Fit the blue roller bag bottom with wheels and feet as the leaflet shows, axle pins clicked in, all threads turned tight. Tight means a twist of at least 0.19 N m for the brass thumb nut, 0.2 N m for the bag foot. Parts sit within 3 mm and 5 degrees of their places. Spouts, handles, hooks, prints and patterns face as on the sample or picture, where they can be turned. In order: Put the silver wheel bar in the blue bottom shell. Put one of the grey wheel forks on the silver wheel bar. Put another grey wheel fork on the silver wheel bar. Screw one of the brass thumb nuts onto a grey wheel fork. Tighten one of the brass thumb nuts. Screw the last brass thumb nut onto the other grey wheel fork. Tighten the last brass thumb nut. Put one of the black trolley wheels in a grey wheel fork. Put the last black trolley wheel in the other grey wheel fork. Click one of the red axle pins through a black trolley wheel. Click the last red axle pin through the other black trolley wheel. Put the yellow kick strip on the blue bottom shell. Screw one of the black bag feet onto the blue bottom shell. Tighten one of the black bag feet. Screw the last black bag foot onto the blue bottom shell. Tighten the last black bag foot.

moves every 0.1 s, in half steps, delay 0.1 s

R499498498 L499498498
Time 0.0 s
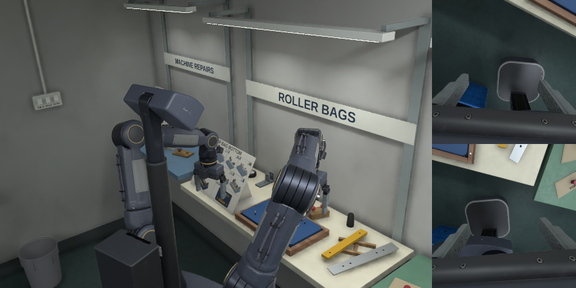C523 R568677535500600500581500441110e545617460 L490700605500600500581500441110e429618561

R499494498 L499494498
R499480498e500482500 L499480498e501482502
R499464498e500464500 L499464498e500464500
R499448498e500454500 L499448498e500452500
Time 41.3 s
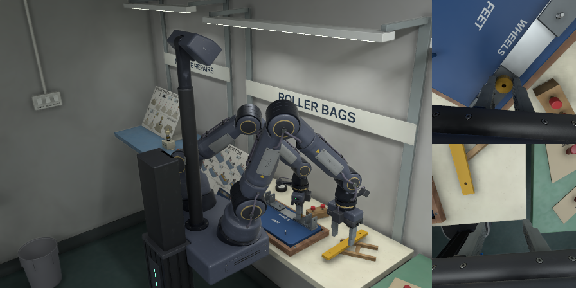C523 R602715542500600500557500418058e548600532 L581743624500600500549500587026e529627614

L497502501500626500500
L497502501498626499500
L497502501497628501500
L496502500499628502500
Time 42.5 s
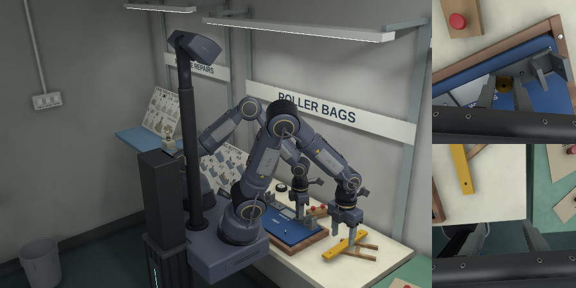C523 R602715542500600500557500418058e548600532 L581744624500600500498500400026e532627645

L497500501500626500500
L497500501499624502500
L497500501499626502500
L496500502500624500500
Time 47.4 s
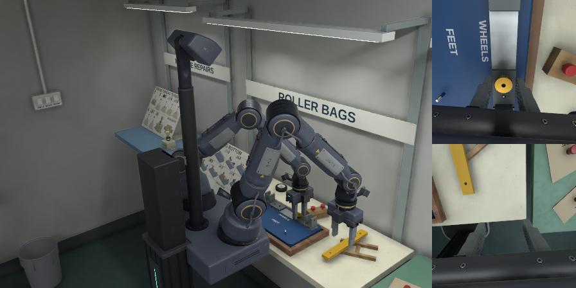C523 R602715542500600500557500418058e548600532 L581744625500600500580500559037e530626620

L497498501501380498500
L497500501501388498479e494522440
L497498501500426500500
L497498501
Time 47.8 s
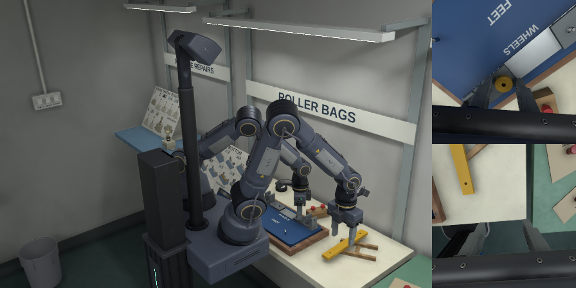C523 R602715542500600500557500418058e548600532 L581743624500600500510500600037e528629608

hold
hold
hold
hold
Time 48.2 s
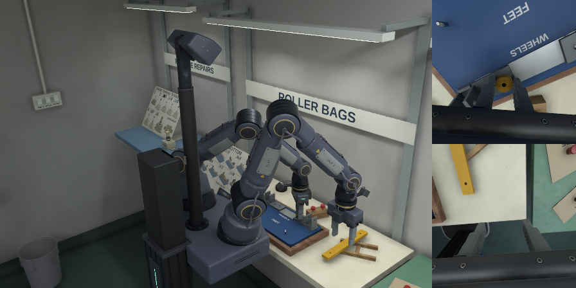C523 R602715542500600500557500418058e548600532 L581743624500600500496500600026e528630606

hold
L497500501500548500500
L497500501500596500500
L497500501500618500500
L497500501500620500500
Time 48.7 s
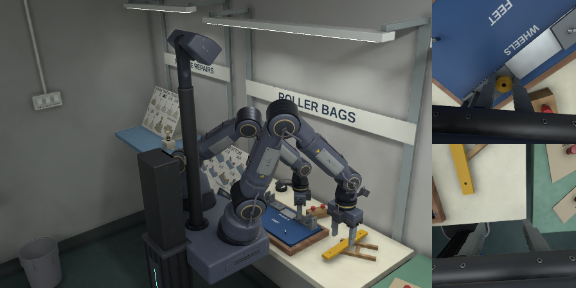C523 R602715542500600500557500418058e548600532 L581743624500600500528500596026e529628610

L497500501500622500500
L497500501498622499500
L497500501498620499500
L497500501500622500500
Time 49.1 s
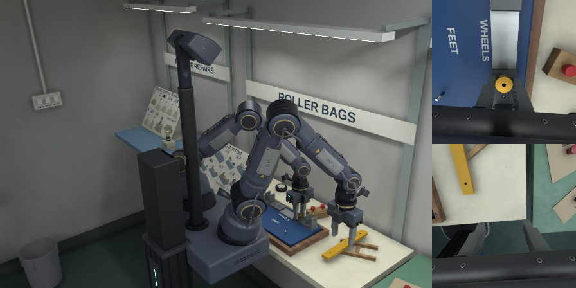C523 R602715542500600500557500418058e548600532 L581743624500600500591500542026e530625620

L497500501500622500500
L497500501498622499500
L497500501498624499500
L497500501500620500500
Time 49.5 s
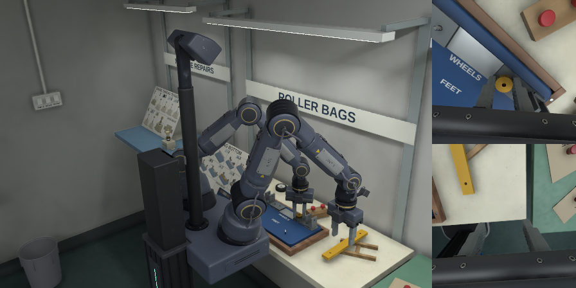C523 R602715542500600500557500418058e548600532 L581743624500600500591500459026e531625630

L497500501500620500500
L497500501499622502500
L497500501499622502500
L497500501500622500500
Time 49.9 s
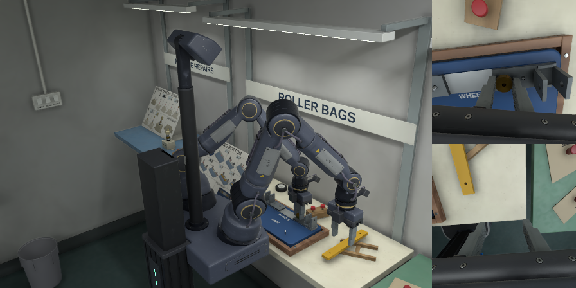C523 R602715542500600500557500418058e548600532 L581743624500600500529500404026e532626640

L497500501498624499500
L497500501498622499500
L497500501500620500500
L498500499499622502500
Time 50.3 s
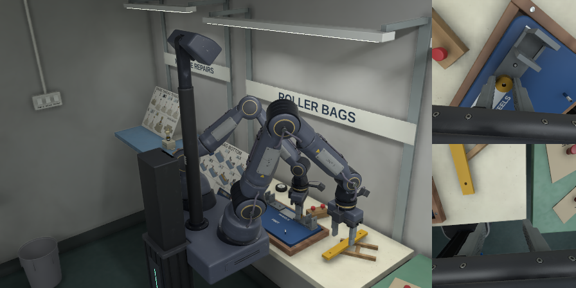C523 R602715542500600500557500418058e548600532 L581744625500600500447500415026e533628649

L498500499499622502500
L498500499500620500500
L498500499497622501500
L498500499499622502500
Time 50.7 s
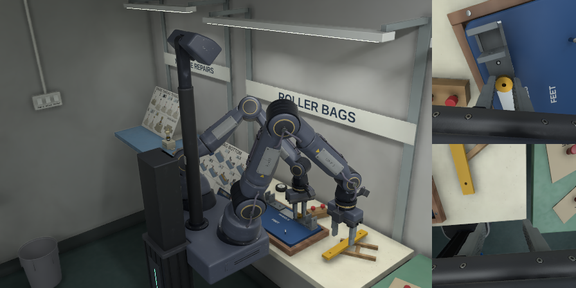C523 R602715543500600500557500418058e548600532 L581744625500600501401500485026e534632658

L497500501500620500500
L497500501500622500500
L497500501500622500500
L497500501500622500500
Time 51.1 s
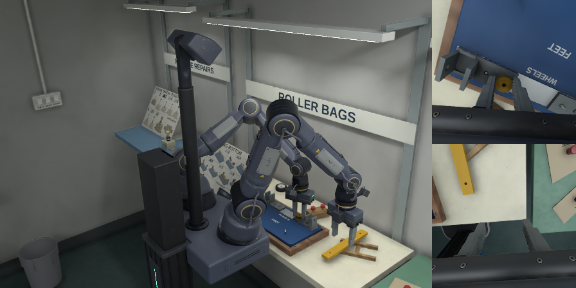C523 R602715542500600500557500418058e548600532 L581744625500600501424500565026e534637665

L497500501500620500500
L497500501499620502500
L497500501499624502500
L497500501500614500511
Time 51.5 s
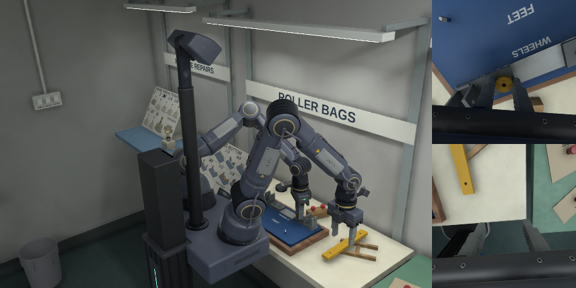C523 R602715542500600500557500418058e548600532 L581744625500600500500500600026e534643671

L497498501498576499500
hold
L497500498500504500500
L497500498500500500500
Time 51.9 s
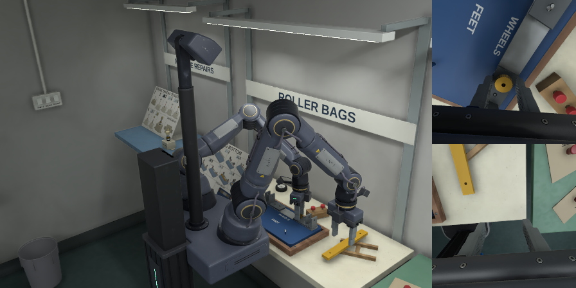C523 R602715542500600500557500418058e548600532 L581744625500600500552500586037e534646674

hold
hold
hold
L497498501500452500500e500496496
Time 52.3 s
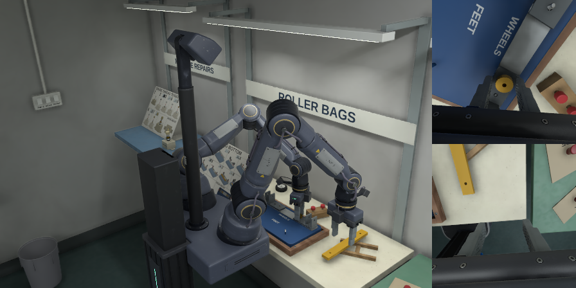C523 R602715542500600500557500418058e548600532 L581744624500600500552500586037e534646674

L497498501500402500500
L497498501500376500500
L498498499500376500500
L497498501500376500500
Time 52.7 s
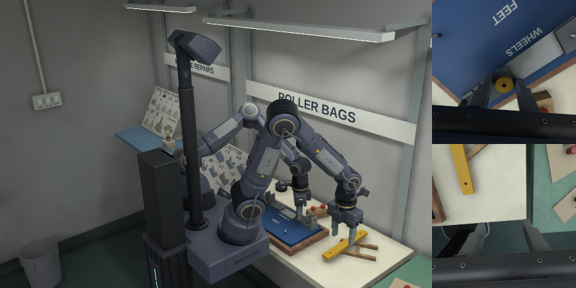C523 R602715542500600500557500418058e548600532 L581744624500600500501500600037e534643671

L497498501500374500500
L497498501502378501500
L497498501502378501500
L497500501500374500500e500480469
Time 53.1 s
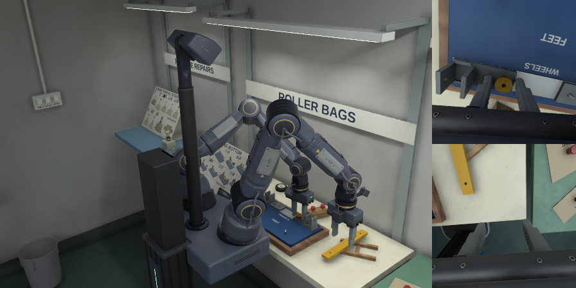C523 R602715542500600500557500418058e548600532 L581744624500600500424500565037e534637665

L497498501500376500500
L497498501500378500500
L498498499501376498500
L497500501502376501500
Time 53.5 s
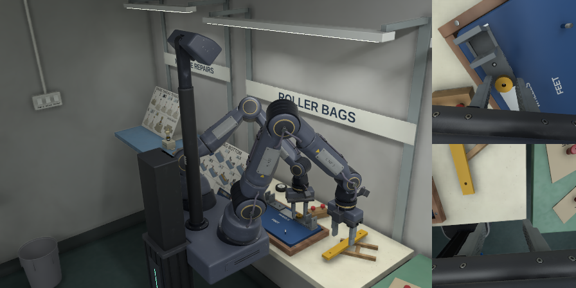C523 R602715542500600500557500418058e548600532 L581744625500600500401500484037e534633658

L497498501502376501500
L497498501500376500500
L497498501500376500500
L497498501500376500500
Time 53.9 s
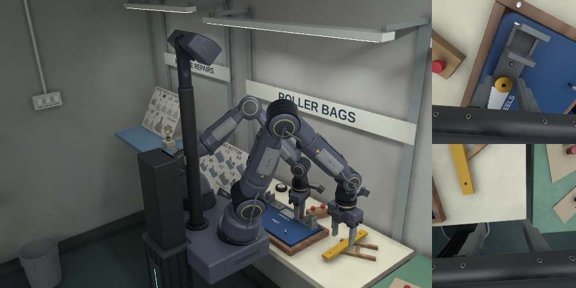C523 R602715542500600500557500418058e548600532 L581744624500600500449500414037e533628649

L498498499500376500500
L498498499500376500500
L497500501500378500500
L497500501500378500500
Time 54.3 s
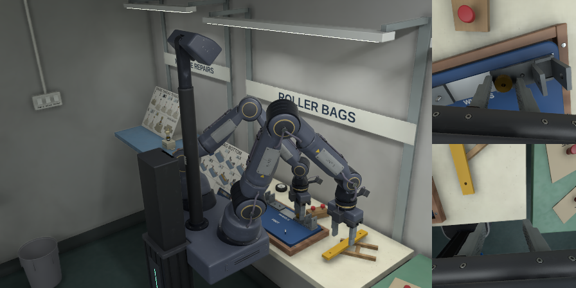C523 R602715542500600500557500418058e548600532 L581744624499600500534500406037e532626640

L497498501500378500500
L497498501502376501500
L497498501502378501500
L497500501501376498500
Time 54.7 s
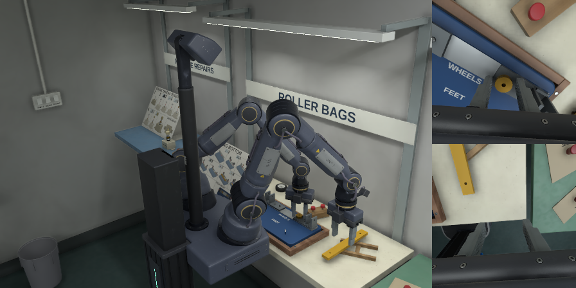C523 R602715542500600500557500418058e548600532 L581744624500600499594500465037e531625629

L497498501501376498500
L497498501500378500500
L497498501500376500500
L497500501500378500500
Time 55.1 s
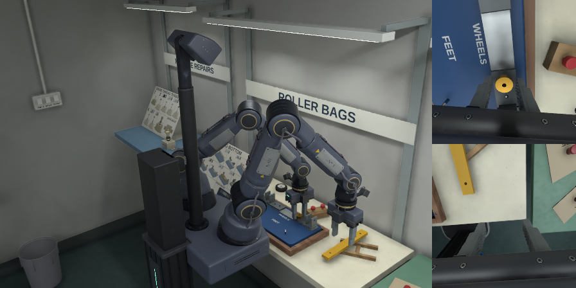C523 R602715542500600500557500418058e548600532 L581744624500600500587500550037e530626618

L496500500500376500500
L497498501500378500500
L497500501502386501479e493526442
L499500502502426501500
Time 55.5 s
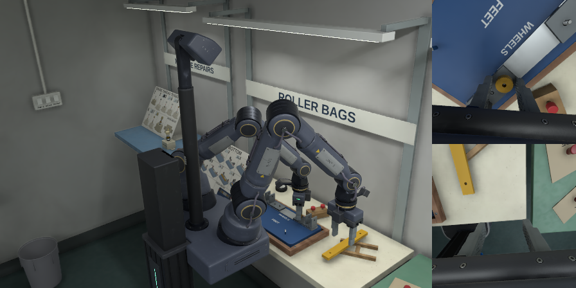C523 R602715542500600500557500418058e548600532 L581744624500600499519501598037e528629608

L498498499501468498500
hold
hold
L497498501
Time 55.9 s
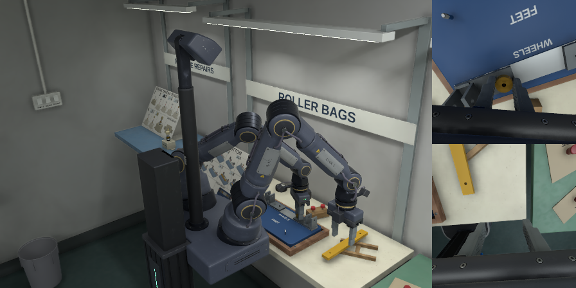C523 R602715542500600500557500418058e548600532 L581744624501600500485500599026e528631603

hold
hold
L497498501500548500500
L497498501500598500500
L497498501500622500500
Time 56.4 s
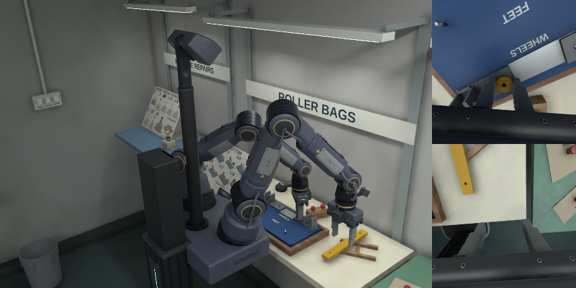C523 R602715542500600500557500418058e548600532 L581744624501600500507500600026e528631604

L497498501499622502500
L497498501499622502500
L497498501500624500500
L497498501498622499500
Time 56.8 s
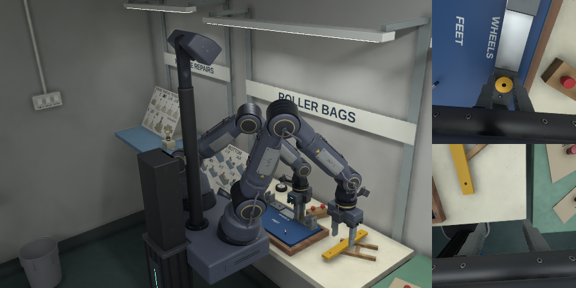C523 R602715542500600500557500418058e548600532 L581744624500600500574500567026e529627614

L497498501497622501500
L497498501499624502500
L497498501500622500500
L497498501500624500500
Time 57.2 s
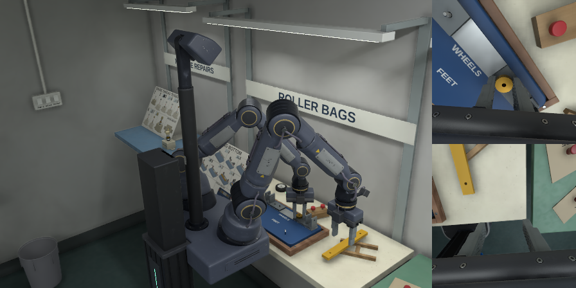C523 R602715542500600500557500418058e548600532 L581744624500600500597500477026e531625625

L497498501499624502500
L497498501499626502500
L497498501500624500500
L497498501500622500500
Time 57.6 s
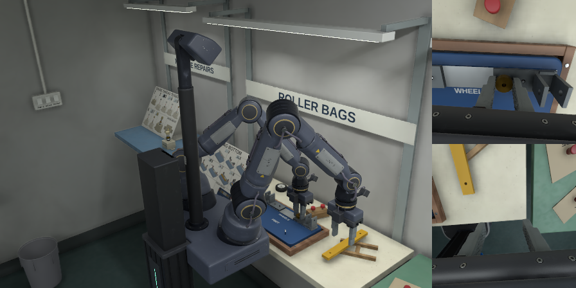C523 R602715542500600500557500418058e548600532 L581744624500600500545500411026e532625635

L497498501500624500500
L497498501500626500500
L497498501499626502500
L497498501499624502500
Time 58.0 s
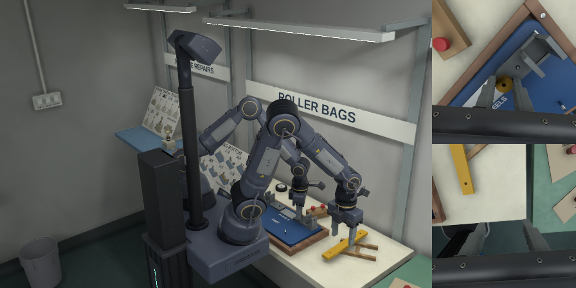C523 R602715542500600500557500418058e548600532 L581744624500600500460500408026e533627645

L497498501498622499500
L497498501498622499500
L497498501499624502500
L497498501499624502500
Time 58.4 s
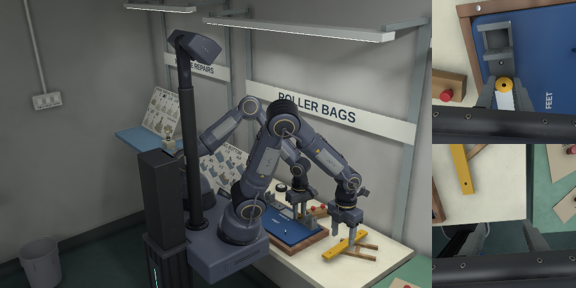C523 R602715542500600500557500418058e548600532 L581744625500600500405500470026e533630654

L497498501499626502500
L497498498498624499500
L497498498500624500500
L497498498500622500500
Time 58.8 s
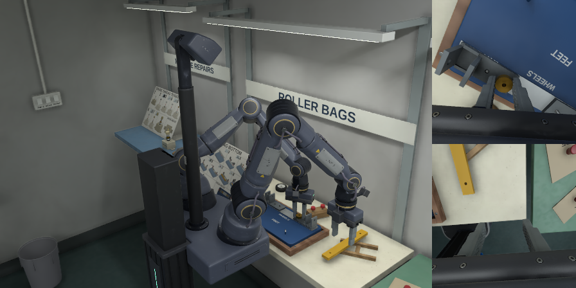C523 R602715542500600500557500418058e548600532 L581744625500600501416500554026e534635662

L497498501499626502500
L497498501499622502500
L497498501500622500500
L497498501498622499500
